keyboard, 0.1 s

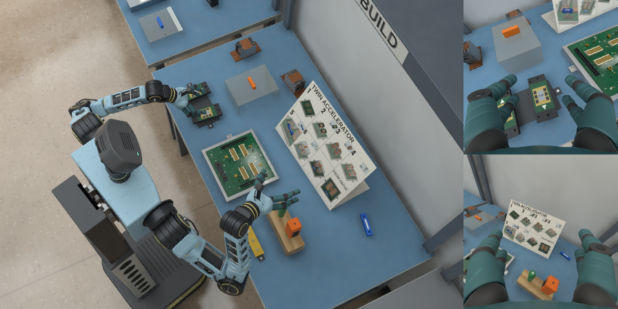R 137 1616 613, 63 37 68, 77 -21 -60, 112, tips 19 -66 131, 19 66 131, -19 66 131, -19 -66 131. L -142 1920 1088, 74 66 13, 5 14 -99, 72, tips 19 45 131, 19 -44 131, -19 -44 131, -19 44 131. Base. Camera 2907, -1 91 41, 100 1 0

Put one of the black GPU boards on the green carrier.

L> a5 f12 w22 k2 q4 j1
